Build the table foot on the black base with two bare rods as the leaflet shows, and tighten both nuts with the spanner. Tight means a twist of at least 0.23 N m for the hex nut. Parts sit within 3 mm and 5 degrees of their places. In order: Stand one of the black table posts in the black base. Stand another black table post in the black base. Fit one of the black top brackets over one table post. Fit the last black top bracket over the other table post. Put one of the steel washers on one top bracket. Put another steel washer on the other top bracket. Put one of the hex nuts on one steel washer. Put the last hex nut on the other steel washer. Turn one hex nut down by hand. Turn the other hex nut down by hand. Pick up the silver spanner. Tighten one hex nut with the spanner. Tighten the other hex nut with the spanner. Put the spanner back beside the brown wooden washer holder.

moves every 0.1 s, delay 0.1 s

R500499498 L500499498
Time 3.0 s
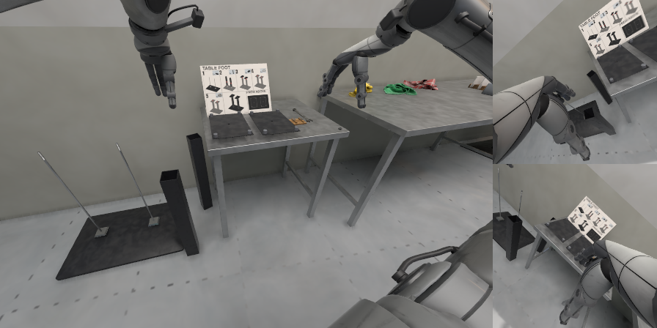C536 R562531377500600500454500589104t509490633i525612635m507613635r489613631e629529306 L448530374500600500546500411104t509510633i525388635m506387635r489387631e406497284 E473536

R500497498 L500498499
R499494499e500494500 L500494499e502497502
R499489499e500489500 L499489498e501491502
R500484498e500484500 L499485498e501486501
R500480498e500481499 L499481498e502483502
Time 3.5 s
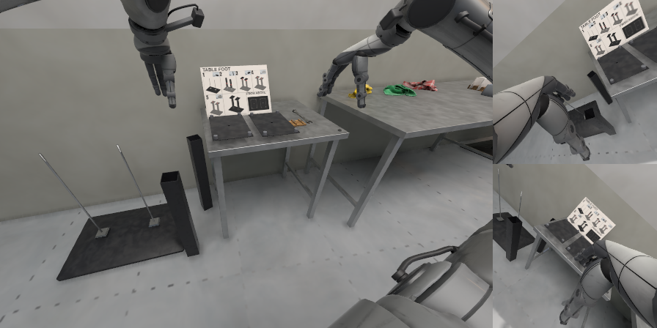C536 R562531377500600500454500589104t509490633i525612635m507613635r489613631e629530306 L448530374500600500546500411104t509510633i525388635m506387635r489387631e406498284 E473536

R500476498e499476500 L500476498e503480502
R499472498e499473499 L500472498e504478501
R499475498e499475500 L500475499e503480502
R500477498e500477500 L500477498e502480502
R500477499e500477500 L499477499e502479501
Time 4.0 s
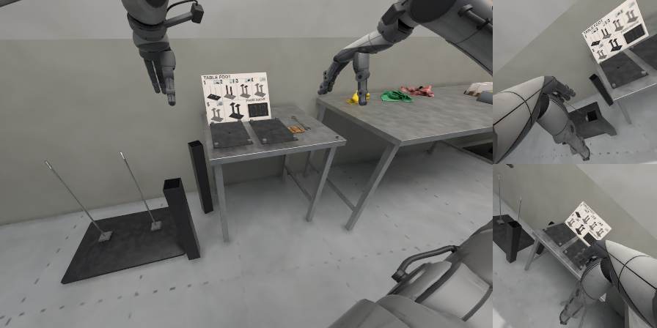C536 R562529377500600500454500589104t509490633i525612635m507613635r489613631e629529306 L448528374500600500546500411104t509510633i525388635m506387635r489387631e407497284 E473536

R500478499e500478500 L499478498e502480501
R499478498e500478500 L500479498e502482502
R499479498e500479500 L500480498e501482502
R499478498e500478500 L499479498e502480502
R500478498e500477500 L499478498e502480501
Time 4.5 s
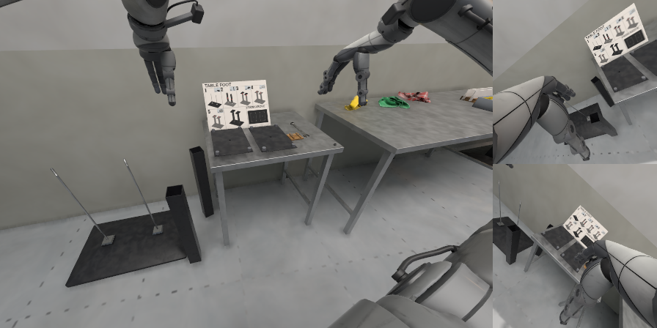C536 R562529377500600500454500589104t509490633i525612635m507613635r489613631e629529306 L448528374500600500546500411104t509510633i525388635m506387635r489387631e407497283 E473536

R500478498e500478499 L500478499e502481502
R500478498e500478500 L500478498e502481502
R499479499e500479500 L499479498e502481502
R499479499e500478500 L499479498e502481502
R499478498e500478500 L499479499e502481502
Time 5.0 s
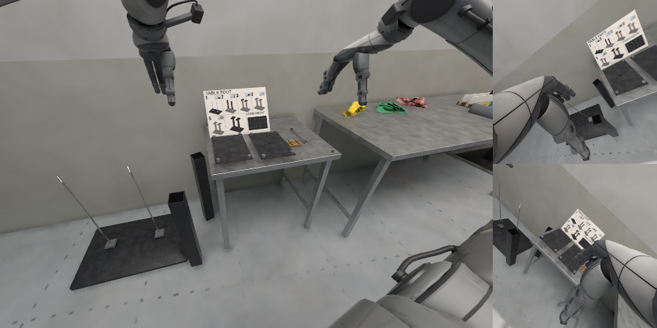C536 R562529377499600500454500589104t509490633i525612635m507613635r489613631e629529306 L448528374500600500546500411104t509510633i525388635m506387635r489387631e406497283 E473536

R500478498e500478500 L500479498e502481502
R500478498e500478500 L500478498e502480502
R500478498e500478500 L500477498e502480502
R499477498e500477500 L499477498e502480502
R499477498e500476499 L499478498e502480502
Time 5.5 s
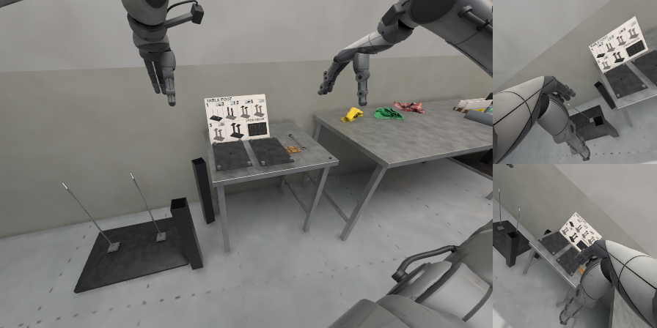C536 R562530376500600500454500589104t509490633i525612635m507613635r489613631e629530306 L448528374500600500546500411104t509510633i525388635m506387635r489387631e406497283 E473536

R499478498e500477499 L499478498e502480502
R500480498e500480500 L500480498e502481502
R500484498e501483500 L500484498e500483502
R500489498 L500489498e500489502
hold
